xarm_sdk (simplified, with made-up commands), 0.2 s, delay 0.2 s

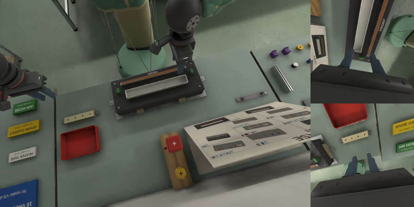R 749 -202 178, 0 0 -100, 19 -98 0, 30. L 645 288 180, 1 -1 -100, -97 -23 0, 49. Camera 975 241 665, -34 -7 -94, 1 100 -8
right.set_servo_cartesian([749.5, -201.6, 178.0, 179.9, 0.0, 11.0])
right.set_gripper_position(230)
left.set_servo_cartesian([645.3, 288.3, 180.2, -179.7, -0.4, -76.7])
left.set_gripper_position(376)

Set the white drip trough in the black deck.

right.set_servo_cartesian([750.9, -201.9, 176.7, 179.9, 0.1, 11.1])
left.set_servo_cartesian([636.7, 311.9, 197.4, -180.0, -0.1, -76.7])
